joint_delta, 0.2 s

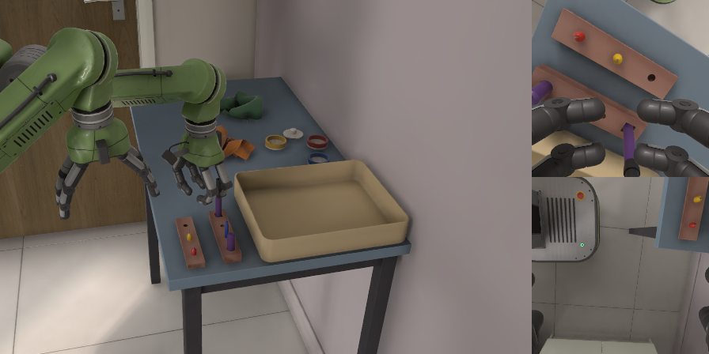R joints -19 -65 83 104 119 157 132, 300 -98 234, 7 12 -99, 100 4 7, 126, tips 18 -74 147, 18 74 147, -18 74 147, -18 -74 147. L joints -21 -8 69 37 41 -120 -4, 498 36 105, 0 0 -100, -40 92 0, 21, tips 19 18 130, 18 -18 130, -18 -18 131, -18 18 130. Torso joints 806. Base. Camera 222 -947 789, 33 78 -53, 93 -36 5

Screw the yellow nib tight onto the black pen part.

L496462527480478545732501t500500500i500499500m500501500r500500500
